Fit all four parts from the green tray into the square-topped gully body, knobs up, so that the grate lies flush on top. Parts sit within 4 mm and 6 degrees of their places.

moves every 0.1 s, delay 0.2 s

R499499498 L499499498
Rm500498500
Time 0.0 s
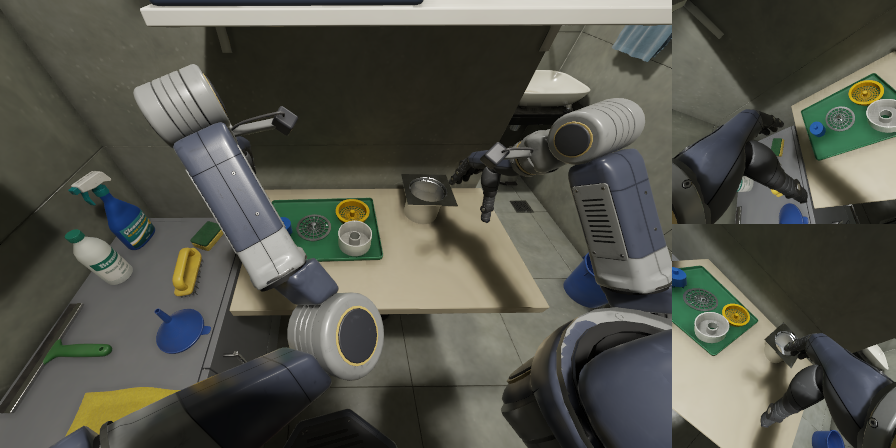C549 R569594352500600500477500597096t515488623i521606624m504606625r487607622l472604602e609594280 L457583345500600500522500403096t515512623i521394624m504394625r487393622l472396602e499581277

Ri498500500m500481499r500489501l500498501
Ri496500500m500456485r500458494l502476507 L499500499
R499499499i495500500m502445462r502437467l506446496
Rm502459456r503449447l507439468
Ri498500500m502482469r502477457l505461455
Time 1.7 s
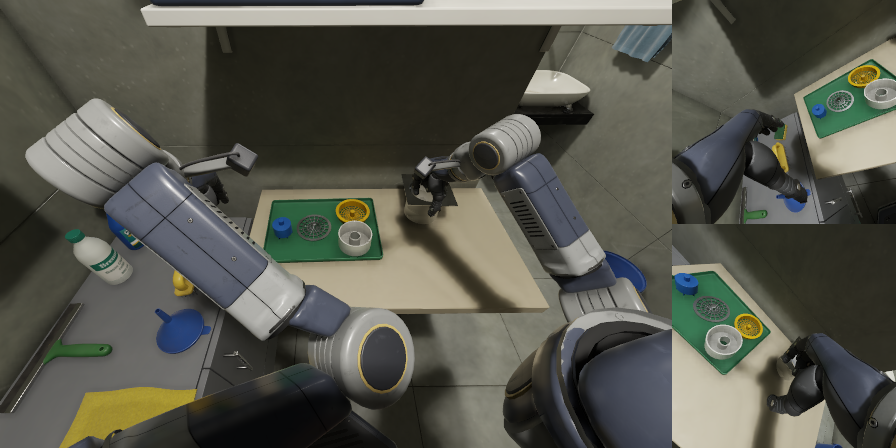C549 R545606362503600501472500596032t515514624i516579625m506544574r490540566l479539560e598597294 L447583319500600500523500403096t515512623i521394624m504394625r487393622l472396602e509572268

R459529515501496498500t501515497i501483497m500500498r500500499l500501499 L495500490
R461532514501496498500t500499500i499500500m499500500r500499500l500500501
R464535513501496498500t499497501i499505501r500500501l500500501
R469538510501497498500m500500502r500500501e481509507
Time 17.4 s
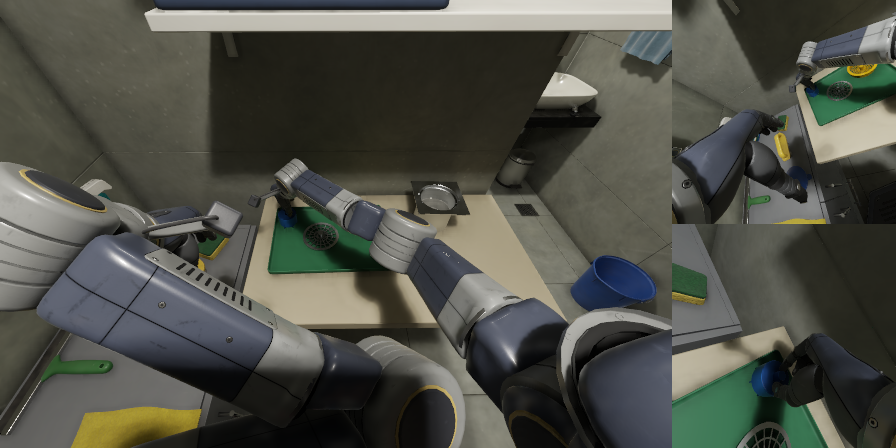C549 R459648395508599506444500583006t515531625i515562626m506543574r490540566l479540559e528588318 L450583302500600500523500403096t515512623i521394624m504394625r487393622l472396602e514573259

Rt501504499i501495499
Rt501510497i502490496m500500498r500500498l500500499
Rt501517495i502486494m500500497r500500497l500500497
R501498499t501518494i502485494m500500497
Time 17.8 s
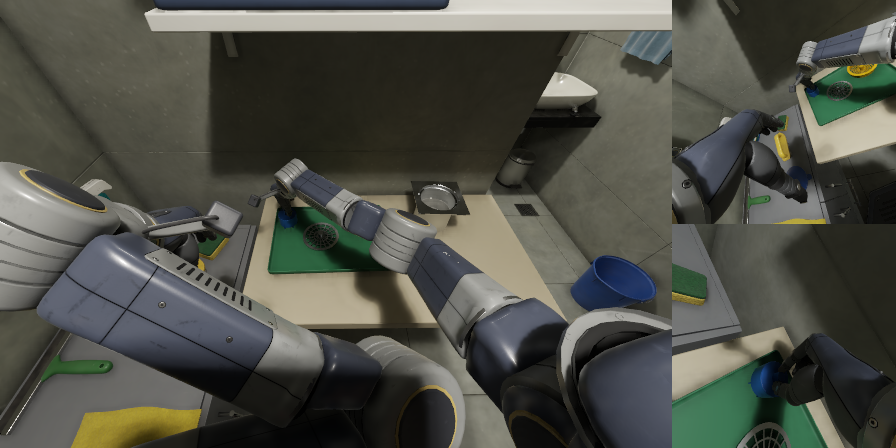C549 R459648396508599506444499583004t515531625i516558626m506543574r490540566l479540559e528588318 L450583302500600500523500403096t515512623i521394624m504394625r487393622l472396602e514573259

R504489499m500500497r500500497l501500497
R509479499m500500497r500500497
R522474499500501500500t502516495m500500497l501501498e527496508
R536475500500502500500m500500497r500500497l500500498e538499507
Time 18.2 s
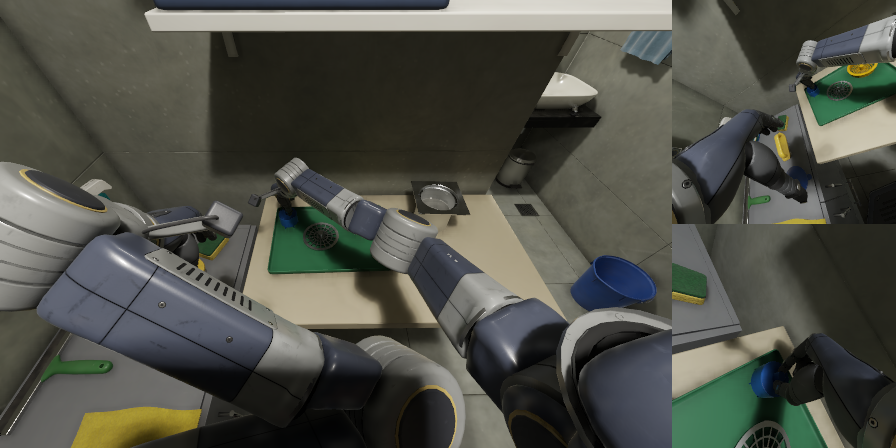C549 R461645395508599506445500583002t515533624i516558625m506544570r490540562l479540556e531588319 L450583302500600500523500403096t515512623i521394624m504394625r487393622l472396602e514573258

R546477500500504500500e543502504
R551479500500505500500m500500497r500501497l500500498
R552480501499505500500
R551482501499506499500t502517495m500500497l500501498
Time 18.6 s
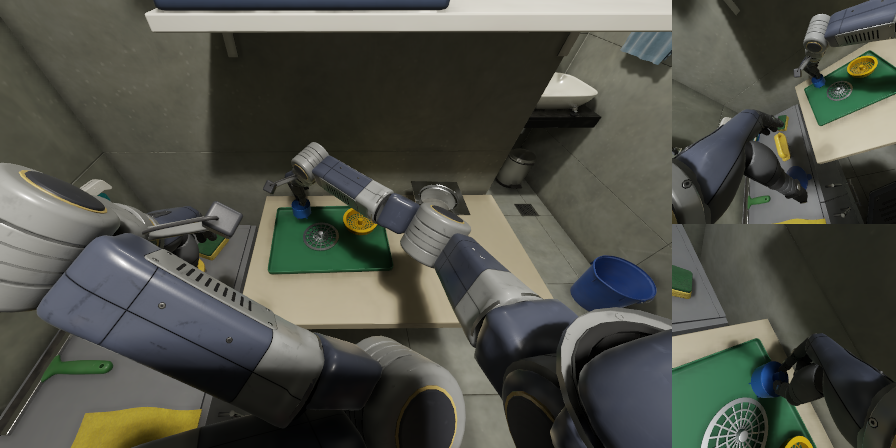C549 R477635396509599506448499586003t515533624i516558625m507544567r490540559l479540554e550589321 L450583302500600500522500403096t515512623i521394624m504394625r487393622l472396602e514573258

R551483500500507499500
R552483500500507500500t502516495m500501498r499501499l500501499e534499494
R552484501499508500500
R552485501500508499500
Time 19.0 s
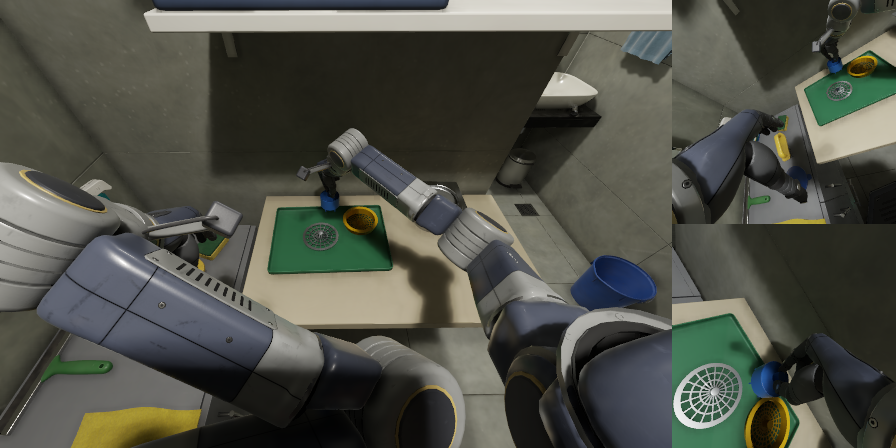C549 R500627397509599505457499590003t515533624i516558625m507544564r490541557l478541552e566590318 L450583302500600500522500403096t515512623i521394624m504394625r487393622l472396602e514573258

R552485501500508499500m500500499r500501499
R552486501500508500500e526497490
R552487501500507500500e525496490
R553488500500507499500e523497489
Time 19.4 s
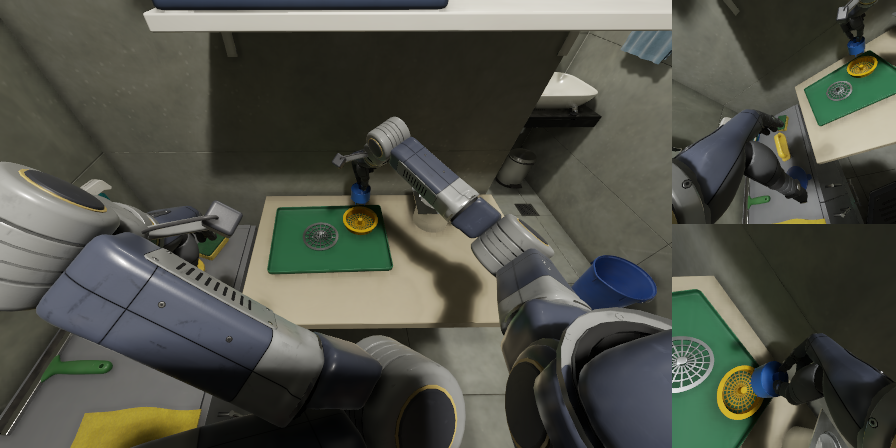C549 R523621398510599504468500595003t515533624i516558625m507545563r490542556l478541551e578590314 L450583302500600500522500403096t515512623i521394624m504394625r487393622l472396602e514572259

R553489500499507500500e521497489
R553490501500507500500e520496489
R553492501500507499500e518496489
R553495501500506499500e516497489
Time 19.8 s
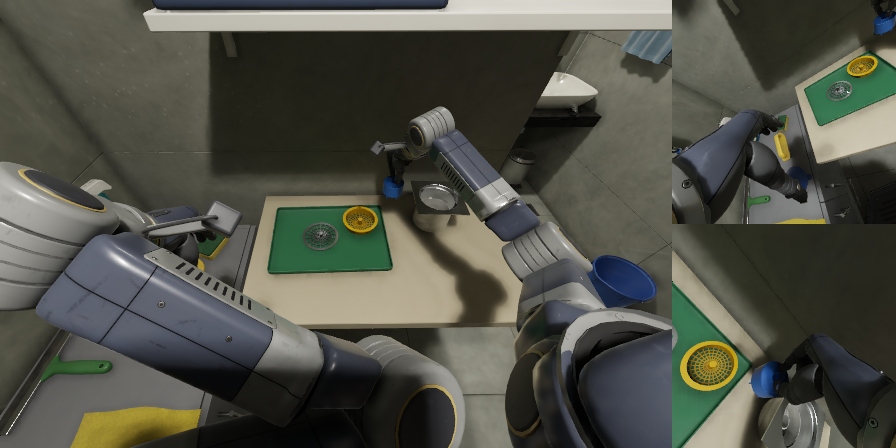C549 R546616399510599502478500598003t515533624i516558625m507545563r490542556l478541551e588589309 L450582302500600500523500403096t515512623i521394624m504394625r487393622l472396602e514572259

R552499500500505500500e515498489
R548503500500504500500
R536509500
R521513499
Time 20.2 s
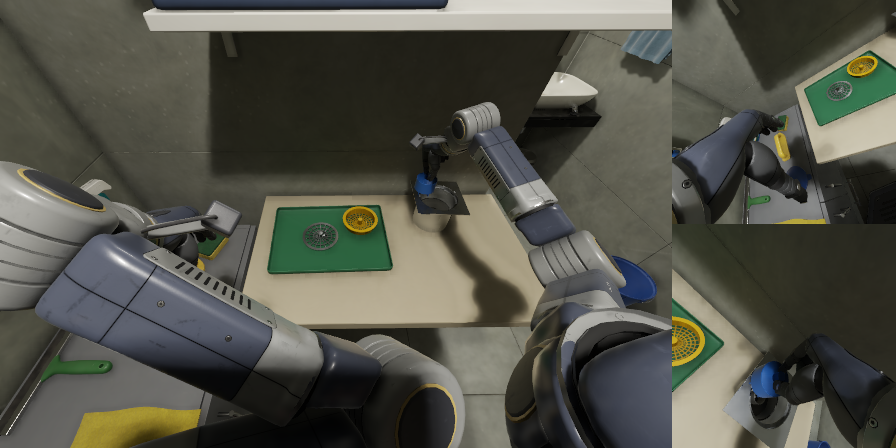C549 R570615400510599501487500599003t515533624i516558625m507545563r490542556l478541551e595588304 L450582302500600500522500403096t515512623i521394624m504394625r487393622l472396602e514572259

R508509499
hold
hold
hold
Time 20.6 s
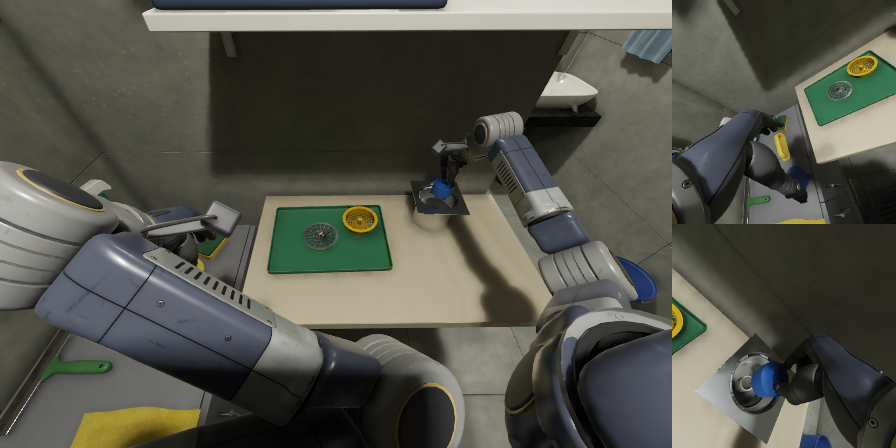C549 R578620401511599501488500599003t515533624i516558625m507545563r490542556l478541551e596590302 L450582302500600500523500403096t515512623i521394624m504394625r487393622l472396602e513572259

R499499498500501500500
Rt503517494
R499502499
R499507500501499500500
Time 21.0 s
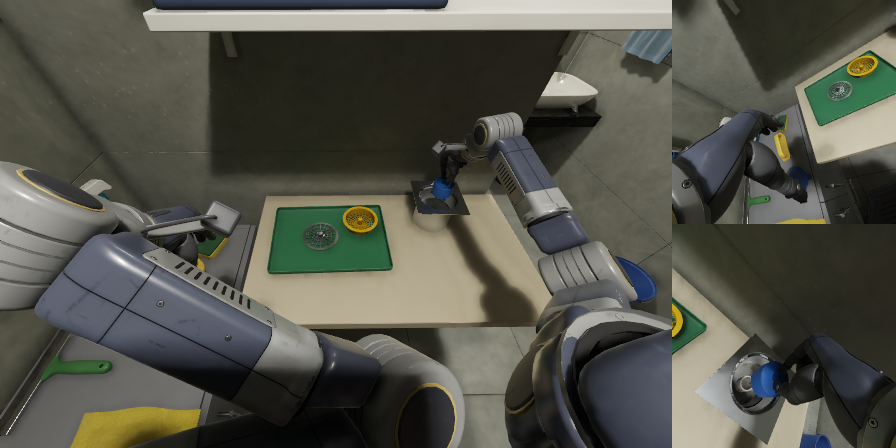C549 R578620401511599501489500599003t515533624i516558625m507545563r490542556l478541551e596590302 L450582302500600500523500403096t515512623i521394624m504394625r487393622l472396602e513572259

R499514500
R500519500501500501500
R500523499
R500526498
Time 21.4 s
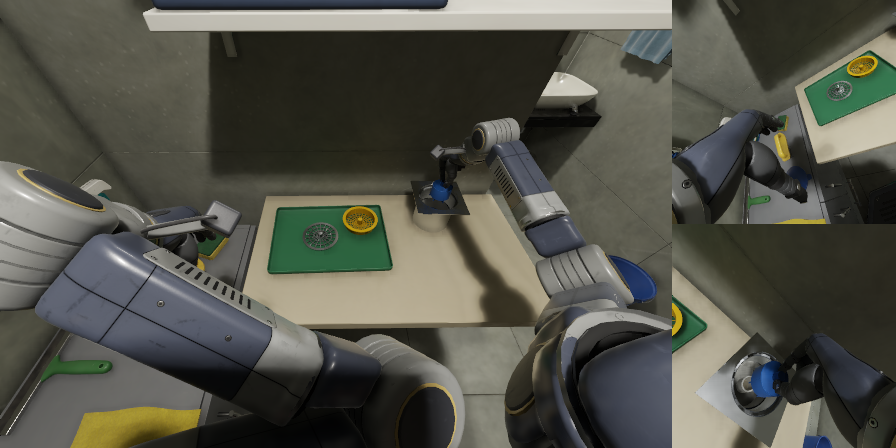C549 R578624401510599502488500599003t516534624i516559626m507545563r490542556l478541551e595593301 L450582302500600500523500403096t515512623i521394624m504394625r487393622l472396602e513572259

R499528498e496509497
R498527499e496508497
R499524499e496508498
R499521498
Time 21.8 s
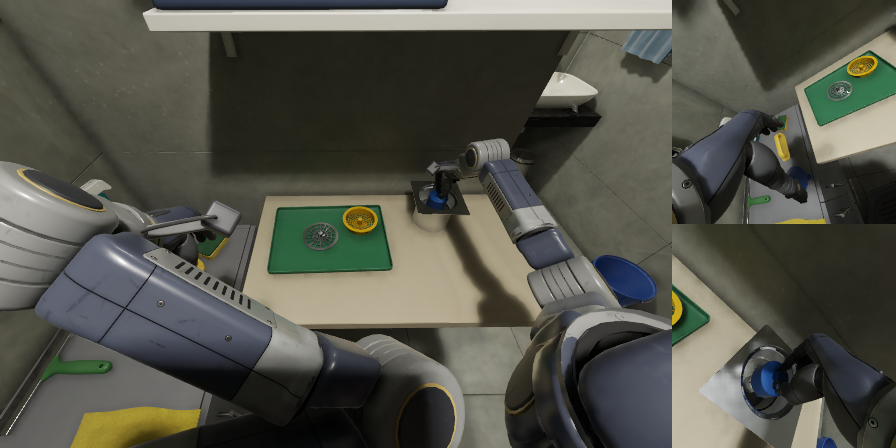C549 R578637401510600502488499599003t516534624i516559626m507545563r490542556l478541551e593598299 L450583302500600500523500403096t515512623i521394624m504394625r487393622l472396602e513573259

R500516499
R499511499
R499506498
R499502498
